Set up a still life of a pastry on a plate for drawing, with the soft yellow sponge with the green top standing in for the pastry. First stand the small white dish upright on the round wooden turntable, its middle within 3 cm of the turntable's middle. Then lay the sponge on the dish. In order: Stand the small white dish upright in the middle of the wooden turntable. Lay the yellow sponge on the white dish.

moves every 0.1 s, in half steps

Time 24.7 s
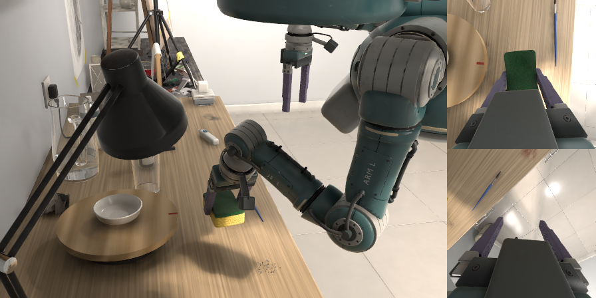C525 R549595526500600500558500581080e603543534 L503629457483587547594500533059e556599400

L483468499500488500500
L468456500500478500500
L459456496500468500500
L451460497500460500500
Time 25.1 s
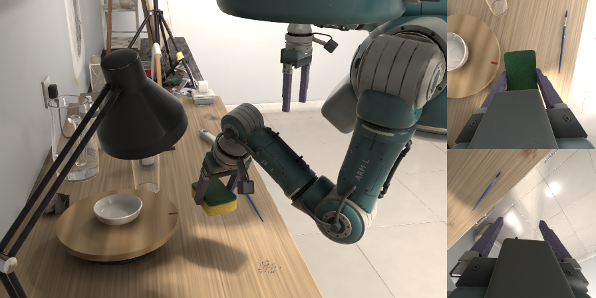C525 R549595526500600500558500581080e603543534 L497621456476587544588500548059e552598404

L448466496500458500500
L444474495500458500500
L442478495500460500500e479486538
L439484494500458500500
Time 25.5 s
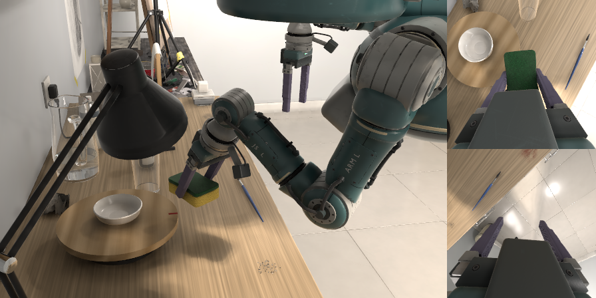C525 R549595526500600500558500581080e603543534 L487617455466587537573500568059e548596411

L439486494500458500500
L439492492499458503500
L439494494501460502500
L439496494500458500500
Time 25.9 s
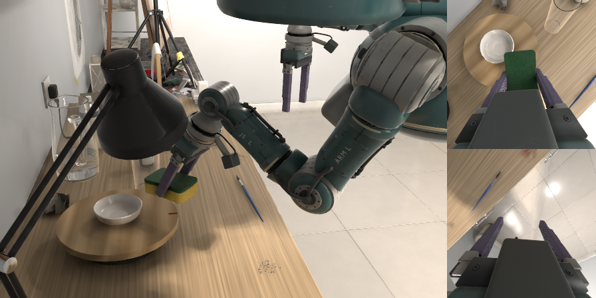C525 R549595526500600500558500581080e603543534 L474615454457587525549500587059e543592417

L437496493500458500500
L439498492500458500500
L441500492501458502500
L441500494501460502500
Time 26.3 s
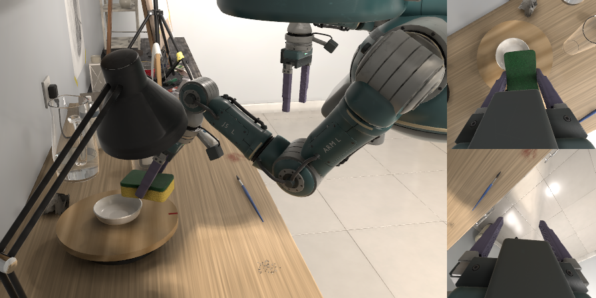C525 R549595526500600500558500581080e603543534 L462615453452587512523500597059e537587422

L439502494498460501500
L439506492500460500500
L441512492501462502500
L452522494501472502500
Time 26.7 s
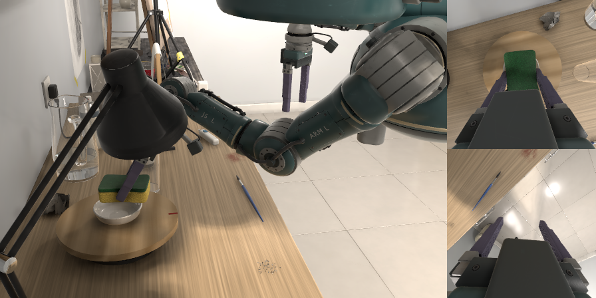C525 R549595526500600500558500581080e603543534 L451616452450587499497500600059e529579426

L463530497500484500500
L480530498500494500500
L491522499
L500512500
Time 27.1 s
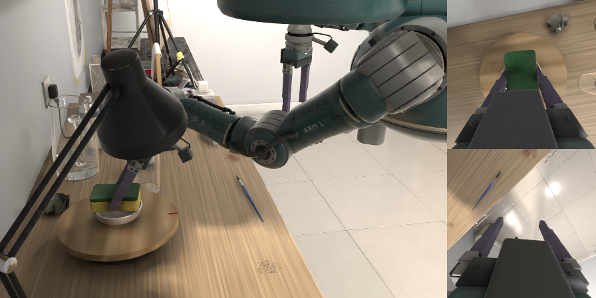C525 R549595526500600500558500581080e603543534 L447621451450587496492500600059e525576426

hold
L500502500500500500500
hold
L500500500
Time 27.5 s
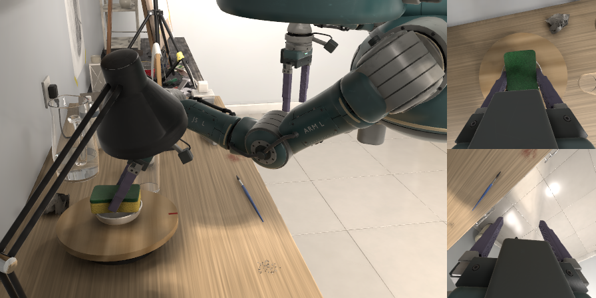C525 R549595526500600500558500581080e603543534 L447622451450587496492500600059e525576426

L500500500500500500521
hold
hold
hold
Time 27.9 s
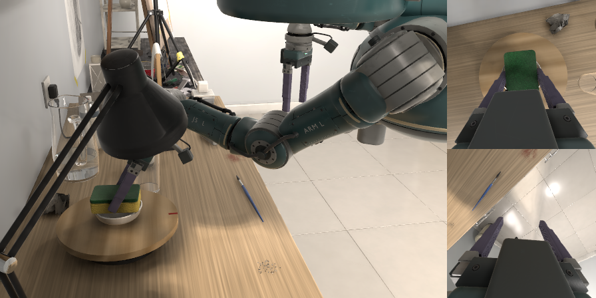C525 R549595526500600500558500581080e603543534 L447622451450587496492500600068e525576426

hold
hold
hold
hold
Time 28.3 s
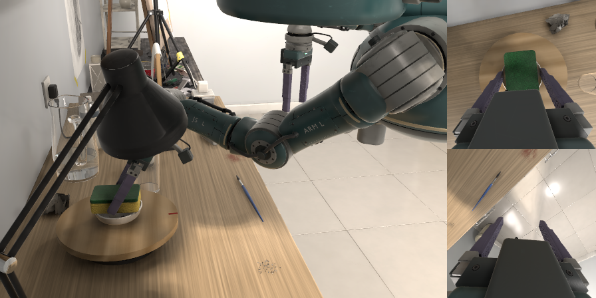C525 R549595526500600500558500581080e603543534 L447622451450587496492500600080e525576426

L504494501
L511482501
L521464502
L530446503
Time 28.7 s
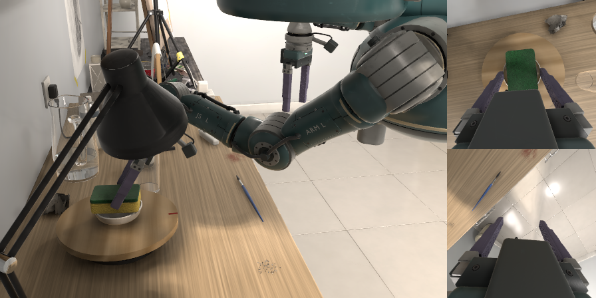C525 R549595526500600500558500581080e603543534 L450617452450587496492500600080e526577427

L539432504
L541430504
L537438503
L526454502
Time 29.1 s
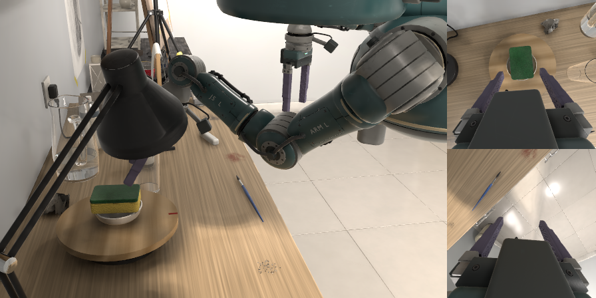C525 R549595526500600500558500581080e603543534 L457605452450587496492500600080e530578429

L515472501
L506486500
L502496499
hold
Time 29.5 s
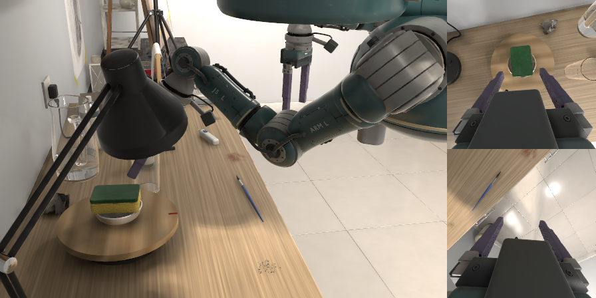C525 R549595526500600500558500581080e603543534 L458602452450587496492500600080e530577430

hold
hold
hold
hold
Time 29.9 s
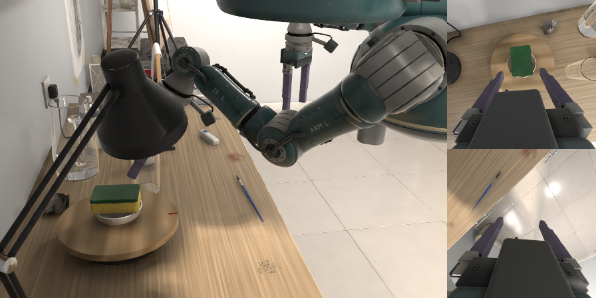C525 R549595526500600500558500581080e603543534 L458602452450587496492500600080e530577430

hold
hold
hold
hold
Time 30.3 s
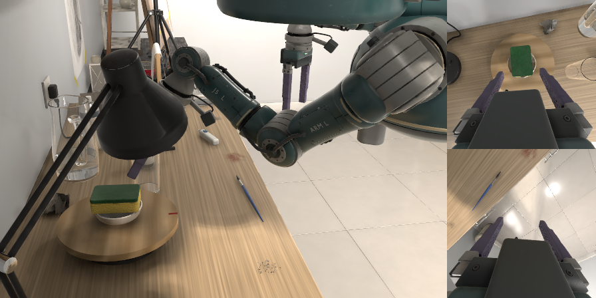C525 R549595526500600500558500581080e603543534 L458602452450587496492500600080e530577430

hold
hold
hold
hold
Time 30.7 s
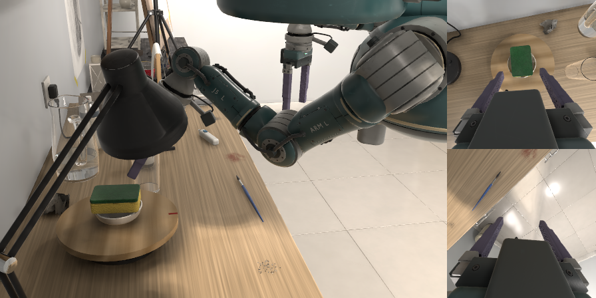C525 R549595526500600500558500581080e603543534 L458602452450587496492500600080e530577430

done
